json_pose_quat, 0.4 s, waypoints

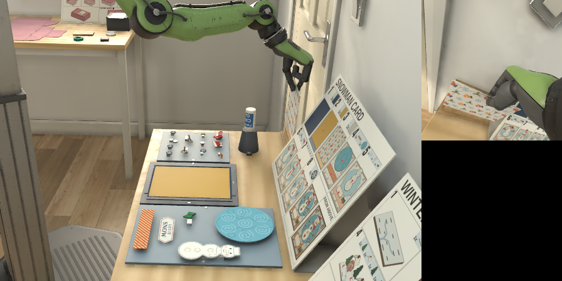R 588 -442 184, 3 -3 -100, 73 -69 4, 0, tips 15 39 124, 17 51 125, 7 45 63, -10 42 56. Base. Camera -281 -1384 645, 48 76 -45, 85 -53 2
{"arm": {"position": [0.588, -0.442, 0.184], "rotation": [0.018, 0.918, 0.395, 0.009], "gripper": 0.000, "thumb": [0.015, 0.039, 0.124], "index": [0.017, 0.051, 0.125], "middle": [0.007, 0.045, 0.063], "ring": [-0.010, 0.042, 0.056]}, "base": [0.000, 0.000, 0.000]}

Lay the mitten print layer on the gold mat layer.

{"arm": {"position": [0.549, -0.383, 0.273], "rotation": [-0.078, 0.967, 0.241, -0.014], "thumb": [0.016, 0.047, 0.121], "index": [0.018, 0.043, 0.122], "middle": [0.007, 0.044, 0.063]}}
